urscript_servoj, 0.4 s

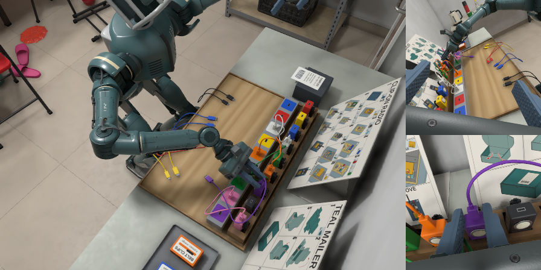R joints 109 51 -107 93 -132 46 64, 678 -282 120, 89 -2 -46, -1 -100 1, 25. L joints 110 58 -86 61 -11 96 -105, 477 287 305, -7 -98 -19, -77 18 -61, 110. Torso joints 205. Base. Camera 774 -768 1081, -29 47 -84, 85 52 0
servoj([1.9106, 0.8834, -1.8724, 1.6197, -2.2989, 0.8101, 1.1245]) # right
rq_move(198) # right
servoj([1.9252, 1.0196, -1.4955, 1.0609, -0.1873, 1.6790, -1.8351]) # left
rq_move(0) # left
set_torso([0.205])
set_base([0.000, 0.000, 0.0000])

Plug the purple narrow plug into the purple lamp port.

servoj([1.9329, 0.9319, -1.8603, 1.7081, -2.3044, 0.8577, 1.1359]) # right
servoj([1.9254, 1.0203, -1.4954, 1.0622, -0.1873, 1.6784, -1.8349]) # left
